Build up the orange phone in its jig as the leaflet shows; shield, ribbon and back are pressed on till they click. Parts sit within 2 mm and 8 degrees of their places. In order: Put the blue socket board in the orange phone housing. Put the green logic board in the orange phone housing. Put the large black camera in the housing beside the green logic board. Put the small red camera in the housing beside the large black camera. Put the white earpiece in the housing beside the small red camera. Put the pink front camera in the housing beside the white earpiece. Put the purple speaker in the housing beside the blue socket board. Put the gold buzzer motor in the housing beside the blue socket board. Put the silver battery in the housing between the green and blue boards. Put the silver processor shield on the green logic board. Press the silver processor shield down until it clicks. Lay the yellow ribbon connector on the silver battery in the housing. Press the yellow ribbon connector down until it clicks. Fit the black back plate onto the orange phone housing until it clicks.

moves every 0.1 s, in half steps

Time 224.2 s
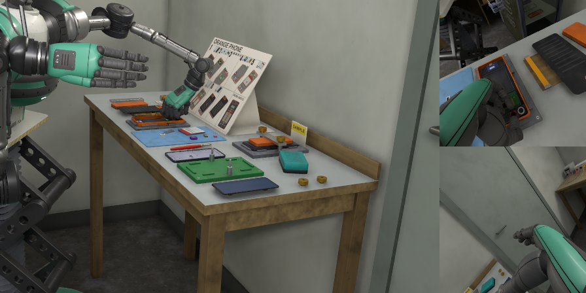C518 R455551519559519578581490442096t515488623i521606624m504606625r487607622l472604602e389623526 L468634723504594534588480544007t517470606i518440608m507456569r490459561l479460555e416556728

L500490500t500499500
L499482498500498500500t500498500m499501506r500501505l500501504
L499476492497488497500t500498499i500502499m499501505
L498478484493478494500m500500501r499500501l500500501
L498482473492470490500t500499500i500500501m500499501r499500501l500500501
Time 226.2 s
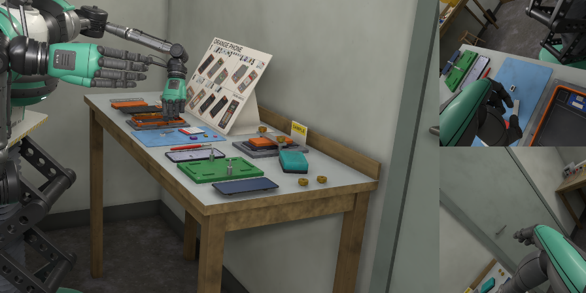C518 R455551519559519578581490442096t515488623i521606624m504606625r487607622l472604602e389623526 L465628694501599511502489599005t517468606i518438608m506457574r490460566l478461559e392559737

L496502465492462497500
L496504465490464497500
L496504463490464497500
L495504466490464497500
L495504467491464499500
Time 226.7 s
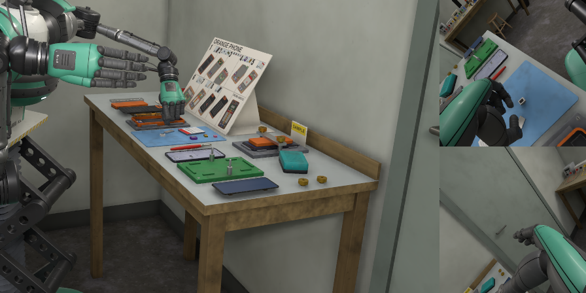C518 R455551519559519578581490442096t515488623i521606624m504606625r487607622l472604602e389623526 L464629685501600505473496596005t517468606i518438608m506457574r490460566l478461559e385560738

L495506472493470499500
L497504482496482500500
hold
hold
L500500500
hold
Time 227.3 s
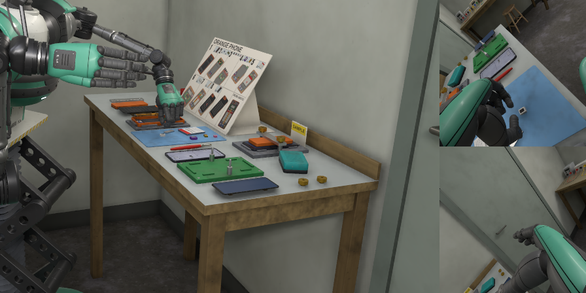C518 R455551519559519578581490442096t515488623i521606624m504606625r487607622l472604602e389623526 L463630680500600500457500590005t517468606i518438608m506457574r490460566l478461559e383560739

L496510495
L492526486
L491536482
L493534488
L496524495
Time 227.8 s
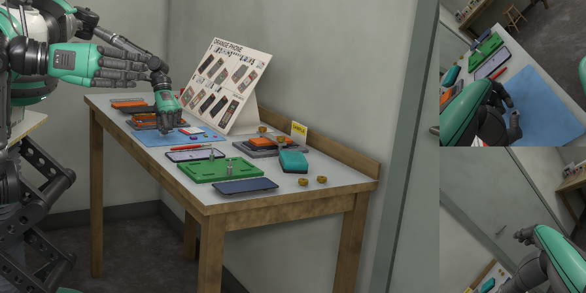C518 R455551519559519578581490442096t515488623i521606624m504606625r487607622l472604602e389623526 L462635678500600500457500590005t517468606i518438608m506457574r490460566l478461559e384561738

hold
hold
L501500502
Lt500495500i500506499
L500500500
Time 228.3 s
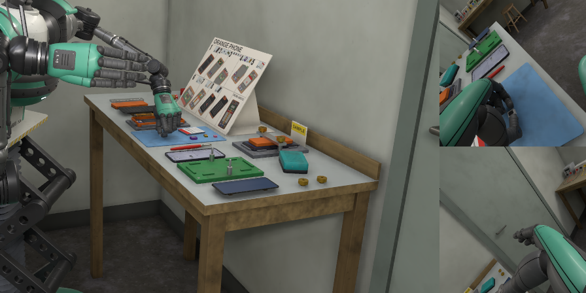C518 R455551519559519578581490442096t515488623i521606624m504606625r487607622l472604602e389623526 L462637678500600500457500590002t517465606i518441608m506457574r490460566l478461559e385561738

Li501505500
Lt500502500i500501500
Lt500500499i500502499m500500499r500500499l501500499
Li500502498m500500497r500500497l501500497
L500496500t501498499i501502499
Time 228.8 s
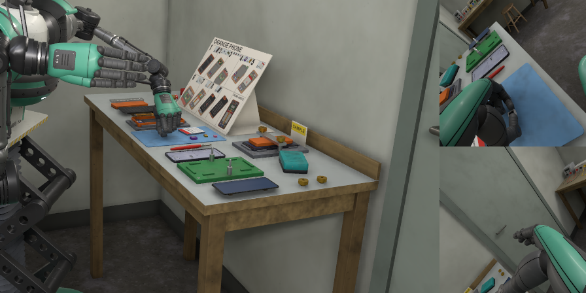C518 R455551519559519578581490442096t515488623i521606624m504606625r487607622l472604602e389623526 L462637678500600500457500590000t517465606i518443608m506457573r490460565l479461558e385561738

L500490500m500500497r500500497
L502482504498496501500m500500497r500499498l500499498
L503474507497488499500t500498499i500502499
L503474514496478495500r500499499
L503476523498468494500
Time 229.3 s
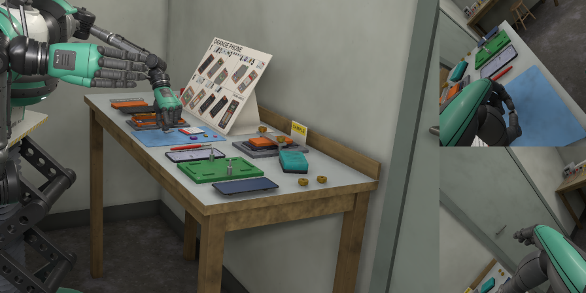C518 R455551519559519578581490442096t515488623i521606624m504606625r487607622l472604602e389623526 L462632680502600498448503585000t518465606i519443608m506457569r490459561l479460555e381561739

L503482529498464494500
L507484532495462493500
L507488532493462494500
L507490534493462494500e458506498
L507494534495462493500
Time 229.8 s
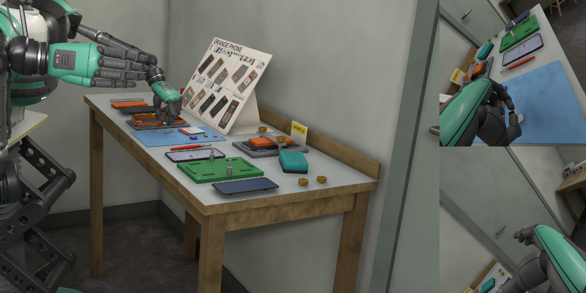C518 R455551519559519578581490442096t515488623i521606624m504606625r487607622l472604602e389623526 L464629688508600495423509564000t518465606i519443608m506457569r490459561l479460555e370561738

L507494534495462493500
L505496534494462496500
L505496534492462497500
L508496536491462495500
L508498536491462495500
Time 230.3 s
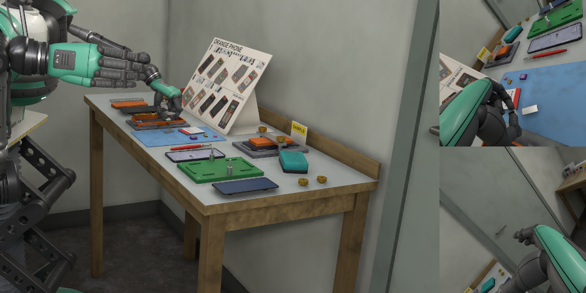C518 R455551519559519578581490442096t515488623i521606624m504606625r487607622l472604602e389623526 L466628695513599493409515537000t518465606i519443608m506457569r490459561l479460555e362561737

L505498534492462497500e478512494
L507498534492462497500e478518494
L507498534491462495500
L505502534490462496500
L507500534490462496500
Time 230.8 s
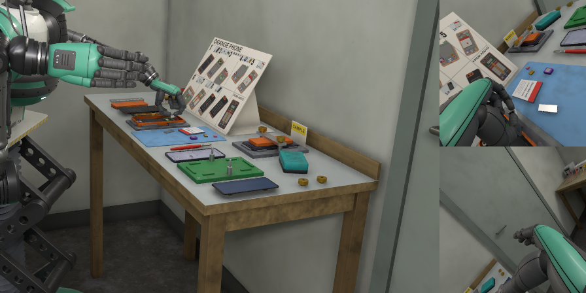C518 R455551519559519578581490442096t515488623i521606624m504606625r487607622l472604602e389623526 L468628705520597490402521501000t518465606i519443608m506457569r490459561l479460555e357565735

L508502536490462497500
L508502536488462498500
L505504534488462498500
L505506534488464498500e493528492
L507506534488464498500e498526494
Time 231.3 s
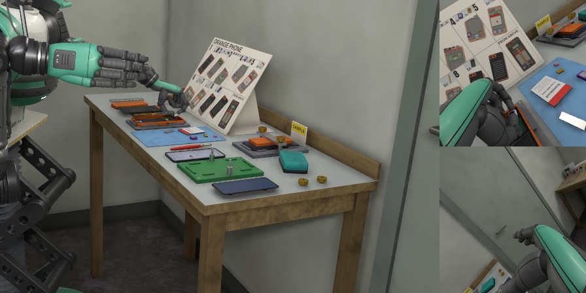C518 R455551519559519578581490442096t515488623i521606624m504606625r487607622l472604602e389623526 L470629714526596487407521468000t518465606i519443608m506457569r490459561l479460555e354570734

L507508532488466498500e504508500
L505512528488470498500e512496504
L504510520493480499500e509490505
L502506510497490499500
hold
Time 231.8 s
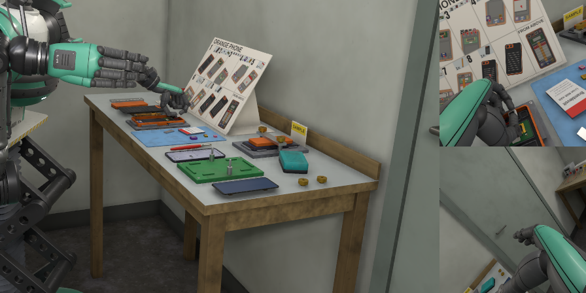C518 R455551519559519578581490442096t515488623i521606624m504606625r487607622l472604602e389623526 L472631719529595486415519450000t518465606i519443608m506457569r490459561l479460555e356571734

hold
hold
L503510497
L505518496500502500500e513494505
L504516498e513490505
L500508500e506488504
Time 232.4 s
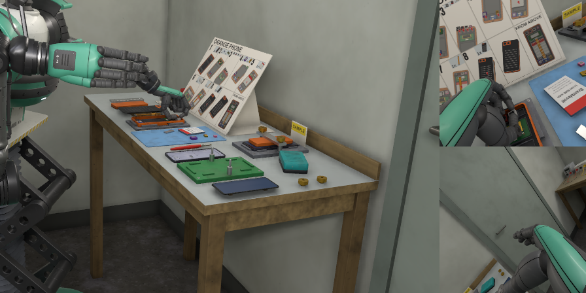C518 R455551519559519578581490442096t515488623i521606624m504606625r487607622l472604602e389623526 L472634719529595486415519451000t518465606i519443608m506457569r490459561l479460555e358570735

L496500502499500498500e500492500
L492500501e493496499
Lt500499500i500501500
L498500501t500501500i500499500
Lt500502500i500499500
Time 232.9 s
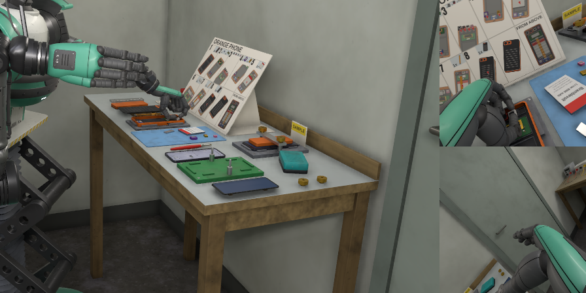C518 R455551519559519578581490442096t515488623i521606624m504606625r487607622l472604602e389623526 L471634719530594486415519451001t518466606i519443608m506457569r490459561l479460555e357569735

Lt500503500i500497500
Li499496500m500500502r500500502l500500502
Li499496500m500500504r500501503l500501503
Lm500500504
L500498500r500500502l500501502
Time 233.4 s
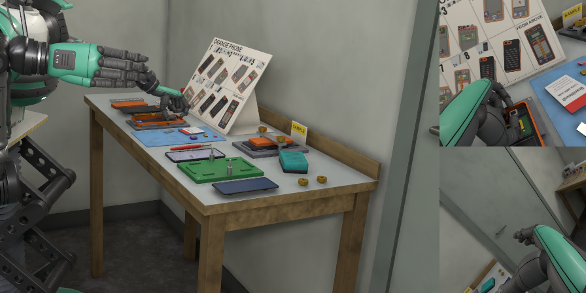C518 R455551519559519578581490442096t515488623i521606624m504606625r487607622l472604602e389623526 L471634719530594486415519451006t517468606i518438608m506457572r491460564l479461558e357569735

L500490500m500500502r500500502
L501480497500502500500i500501500l500500502
L508476493504512500500t500498499i500503499m500499500r499500500l501500500
L515478485510524503500t500500501i500501500m500500501r499500501l500500501
L524482479514534503500t500499500
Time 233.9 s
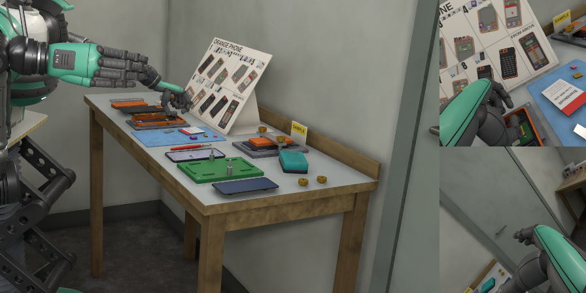C518 R455551519559519578581490442096t515488623i521606624m504606625r487607622l472604602e389623526 L473630717528595486411520458004t518467606i518439608m506456573r490460565l479461559e358567735

L530486473514538503500
L532492472514540503500
L531494470512540504500l501500500
L531496470512540504500
L531496470512540502500
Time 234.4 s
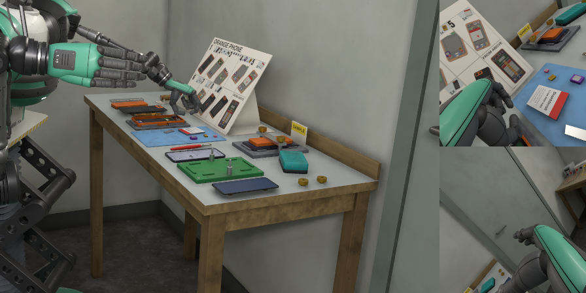C518 R455551519559519578581490442096t515488623i521606624m504606625r487607622l472604602e389623526 L481628710520597490402520496004t517467606i518439608m506457574r490460566l479461560e368561738

L532496472512540502500
L532496472510540504500
L533498469510540504500
L533500469510540504500
L531500470510540504500
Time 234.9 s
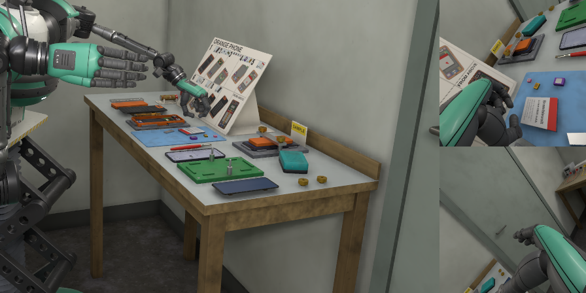C518 R455551519559519578581490442096t515488623i521606624m504606625r487607622l472604602e389623526 L488627703515599493405516528004t517467606i518439608m506457574r490460566l479461560e381560739

L531500470509540505500
L531500470509540505500
L532500472509540505500
L532502472507542506500
L531504470507542506500e570494482
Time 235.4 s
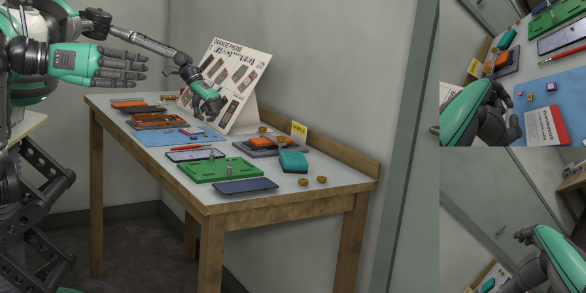C518 R455551519559519578581490442096t515488623i521606624m504606625r487607622l472604602e389623526 L496628695507600496423508563004t517467606i518439608m506457574r490460566l479461560e396560736

L531504470507540506500
L532504472507540506500
L528508473505538507500
L527506476505534507500
L515504485502520504500
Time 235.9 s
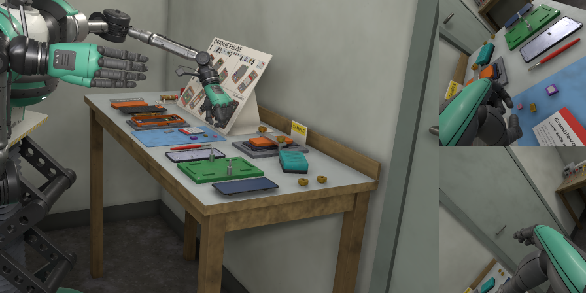C518 R455551519559519578581490442096t515488623i521606624m504606625r487607622l472604602e389623526 L503629688501600500446501584004t517467606i518439608m506457574r490460566l479461560e413560730

L506502493501508502500
hold
hold
hold
L502516484500502500500
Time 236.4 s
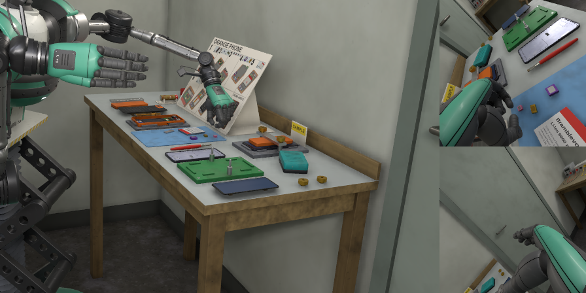C518 R455551519559519578581490442096t515488623i521606624m504606625r487607622l472604602e389623526 L503629688501600500448501585004t517467606i518439608m506457574r490460566l479461560e415560729

L504534472
L502538473500504500500
L500530489500502500500
L499516498
L498508501
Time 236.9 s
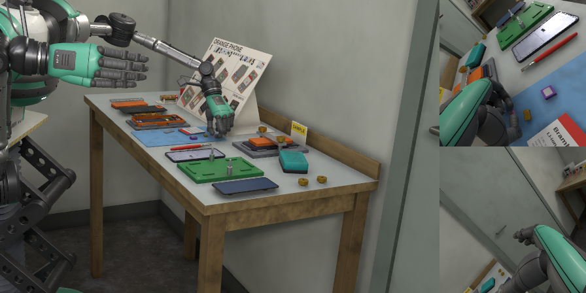C518 R455551519559519578581490442096t515488623i521606624m504606625r487607622l472604602e389623526 L504637684500600500449501586004t517467606i518439608m506457574r490460566l479461560e418563727

hold
hold
Lt500498500i500503500
Lt500496500i501505500
Li501505500
Li501505500
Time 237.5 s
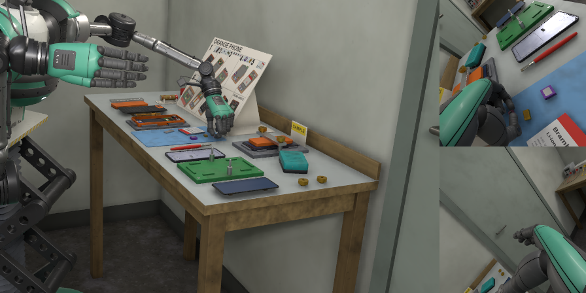C518 R455551519559519578581490442096t515488623i521606624m504606625r487607622l472604602e389623526 L504637684500600500449501586000t517464606i519442608m506457574r490460566l479461560e418563727

Lt500502500i500501499
Lt500500499i500502498m500500498r500500498l500500498
Lm500500497r500500497l500500497
L500494500t500497499i500502499m500500497
L500486500m500500497r500500497l501500498
